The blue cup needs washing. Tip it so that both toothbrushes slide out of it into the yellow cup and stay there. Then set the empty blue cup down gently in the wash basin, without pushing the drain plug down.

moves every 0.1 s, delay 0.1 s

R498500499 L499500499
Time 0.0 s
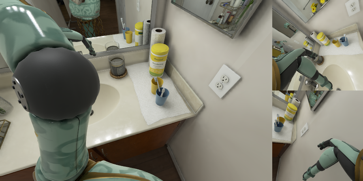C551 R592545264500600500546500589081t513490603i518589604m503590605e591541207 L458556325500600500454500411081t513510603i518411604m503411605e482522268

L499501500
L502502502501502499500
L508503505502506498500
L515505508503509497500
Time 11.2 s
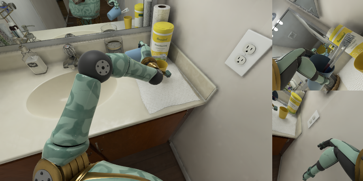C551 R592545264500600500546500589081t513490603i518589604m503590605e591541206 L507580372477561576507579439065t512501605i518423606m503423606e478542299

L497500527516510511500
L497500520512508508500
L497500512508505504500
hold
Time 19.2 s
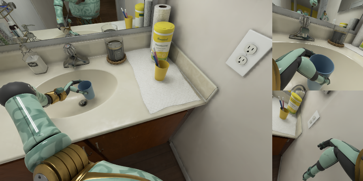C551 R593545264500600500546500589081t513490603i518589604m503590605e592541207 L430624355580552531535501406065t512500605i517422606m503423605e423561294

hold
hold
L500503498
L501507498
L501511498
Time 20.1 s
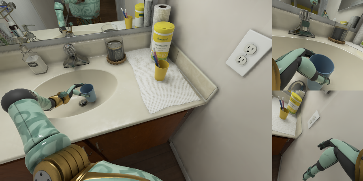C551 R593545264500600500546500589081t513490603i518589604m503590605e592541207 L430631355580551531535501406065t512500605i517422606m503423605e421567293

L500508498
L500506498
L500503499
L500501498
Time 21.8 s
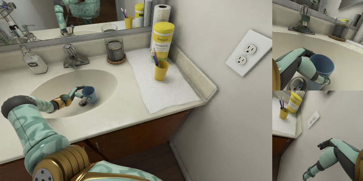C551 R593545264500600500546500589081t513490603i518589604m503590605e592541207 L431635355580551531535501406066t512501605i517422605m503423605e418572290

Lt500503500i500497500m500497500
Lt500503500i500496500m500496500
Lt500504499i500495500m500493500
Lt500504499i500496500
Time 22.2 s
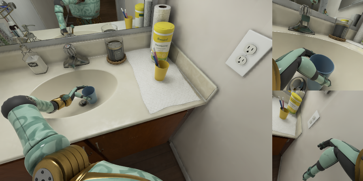C551 R593545264500600500546500589081t513490603i518589604m503590605e592541207 L431635355580551531535501406074t512505605i517418605m503419605e418572290

hold
Lt501500500i500499500
hold
L500495498t500503499i500497499m500496500
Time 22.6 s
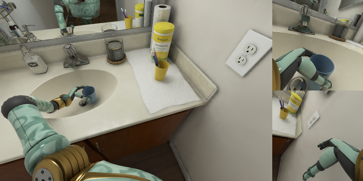C551 R593545264500600500546500589081t513490603i518589604m503590605e592541207 L431635355580551531535501406081t512507604i517414605m503414605e418572290

L499489498
L498482497t500503499
L497475496
L496468495
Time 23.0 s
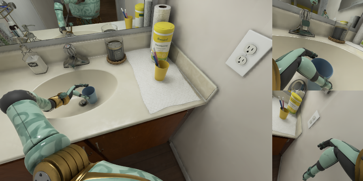C551 R593545264500600500546500589081t513490603i518589604m503590605e592541207 L430629354580551531535501406081t512510603i518412605m503411605e420568292

L496463493
L497462491
L497462491
L498466492
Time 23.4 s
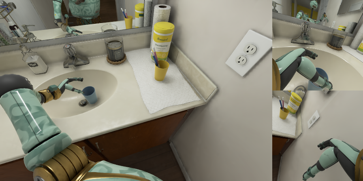C551 R593545264500600500546500589081t513490603i518589604m503590605e592541207 L428614351580552531535501406081t513510603i518412605m503410605e426554293

L499473493
L499483495
L500493497
hold
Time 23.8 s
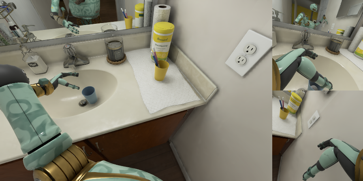C551 R592545265500600500546500589081t513490603i518589604m503590605e592541207 L427604349580551531535501406081t513510603i518412605m503410605e430546292

hold
hold
hold
hold
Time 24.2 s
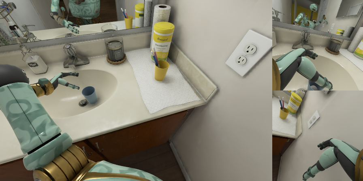C551 R592545265500600500546500589081t513490603i518589604m503590605e592541207 L428604349580551531535501406081t513510603i518412605m503410605e430546292

hold
hold
hold
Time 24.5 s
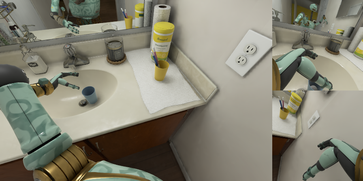C551 R592545264500600500546500589081t513490603i518589604m503590605e592541207 L428604349580551531535501406081t513510603i518412605m503410605e430546292

hold
hold
hold
hold
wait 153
done
